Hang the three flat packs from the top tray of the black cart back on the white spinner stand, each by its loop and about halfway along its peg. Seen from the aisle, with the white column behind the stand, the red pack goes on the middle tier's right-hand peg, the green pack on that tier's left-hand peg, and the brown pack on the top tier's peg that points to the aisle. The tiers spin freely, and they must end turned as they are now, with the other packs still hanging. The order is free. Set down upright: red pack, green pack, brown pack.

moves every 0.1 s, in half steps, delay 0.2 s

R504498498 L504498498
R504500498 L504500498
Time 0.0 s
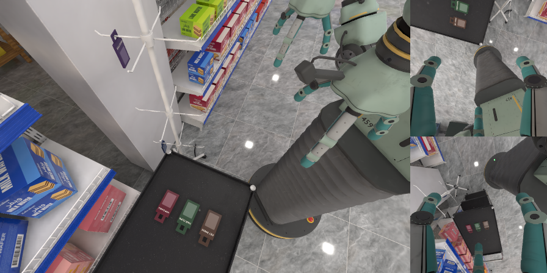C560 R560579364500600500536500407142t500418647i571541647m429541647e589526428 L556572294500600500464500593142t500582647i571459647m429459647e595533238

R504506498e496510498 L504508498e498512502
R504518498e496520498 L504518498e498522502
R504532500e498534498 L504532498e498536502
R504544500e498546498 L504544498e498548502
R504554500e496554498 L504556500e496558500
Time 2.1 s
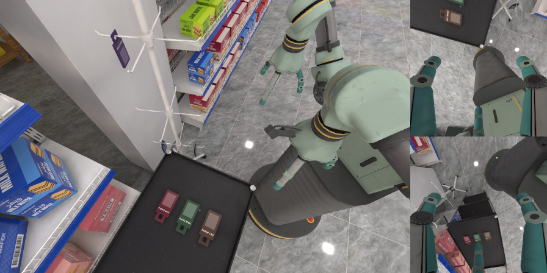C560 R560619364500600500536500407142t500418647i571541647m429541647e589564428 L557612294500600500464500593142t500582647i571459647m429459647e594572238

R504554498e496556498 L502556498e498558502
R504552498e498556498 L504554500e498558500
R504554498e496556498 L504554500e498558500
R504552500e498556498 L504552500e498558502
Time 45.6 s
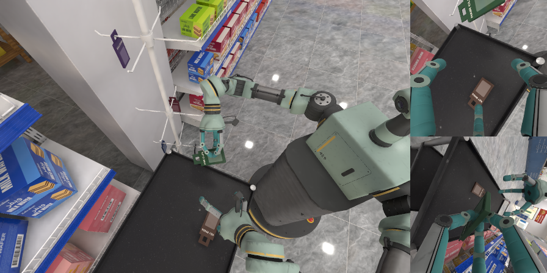C560 R506659322500567426471429436005t500484647i506505645m494505646e537662412 L513667273464578552581498559131t500573646i563463647m437464646e592638207

R432544557537488535500 L479558477459470516500
R430548561539488534500 L479564477461472516500
R429548563539488534500 L481570479463474515500
R432550561539488534500e496514488 L489570486474482511500
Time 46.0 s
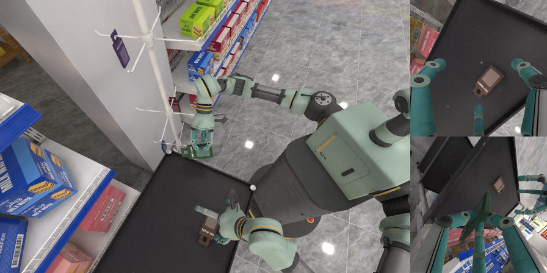C560 R494666330491579439489438422005t500484647i506505645m494505646e536660411 L508677268451583527570519569131t500573646i563463647m437464646e592635208

R434552559537488533500e497524486 L494564492
R436554554533488531500 L500544496
R440556548531490529500 L502524496
R446556542527492527500
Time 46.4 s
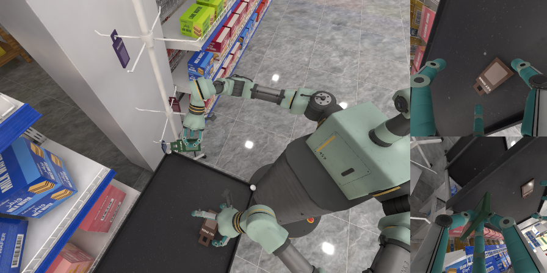C560 R483675341479587455505455411005t500484647i506505645m494505646e536661410 L506688266445583510562532572131t500573646i563463647m437464646e589636211

R450556538523492527500
R453556534521492527500
R455556532519492525500
R461552528517492523500
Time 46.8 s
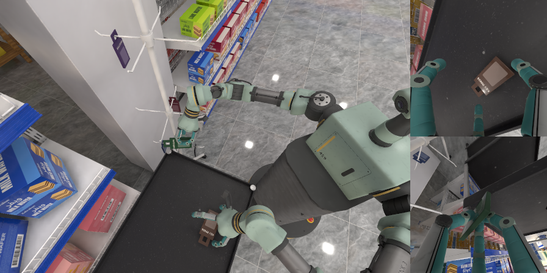C560 R473684348468588466515469406005t500484647i506505645m494505646e536667409 L506690266445583510561533572131t500573646i563463647m437464646e589638211

R467542523515494519500
R479526515
R490512508506498508500
hold
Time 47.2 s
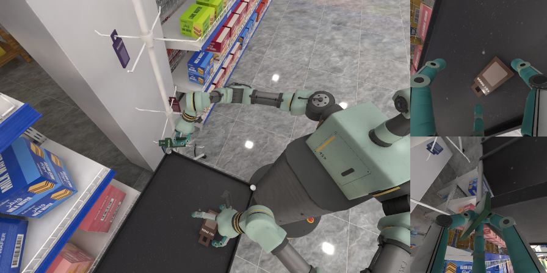C560 R466693352460587472522480405005t500484647i506505645m494505646e538673409 L506690266445583510561532572131t500573646i563463647m437464646e589638211

hold
hold
hold
R492500506502502498500
R484502511
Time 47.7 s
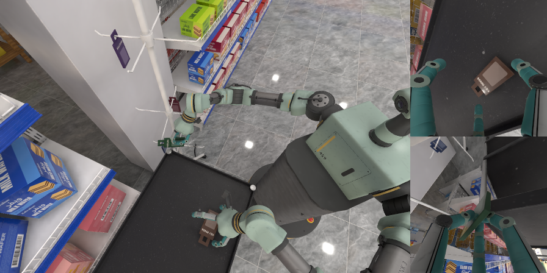C560 R465694353458587473523482404005t500484647i506505645m494505646e538675409 L506690266445583510561532572131t500573646i563463647m437464646e589638211

R481508517
R489512522
R497516522
R503518524
